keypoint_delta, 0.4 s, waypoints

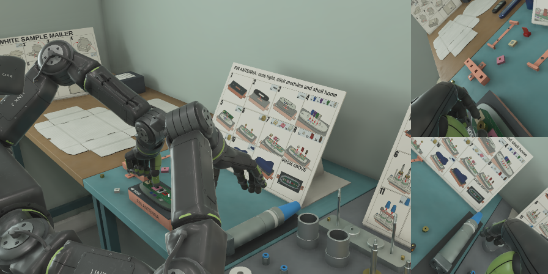R 16 489 824, 0 100 1, 69 -1 73, 96, tips 15 -12 123, 21 106 124, 4 106 125, -13 107 122, -28 104 102. L -173 585 1076, -2 100 -1, 44 0 -90, 8, tips 18 -31 107, 18 -64 108, 6 -44 74, -10 -40 66, -21 -39 60. Base. Camera 641, -2 40 92, 100 6 0

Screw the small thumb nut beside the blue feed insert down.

R500500500t500500500 L501501499510501503484501495t500501500i500500500m500500500r500499499l500500500 B500500500
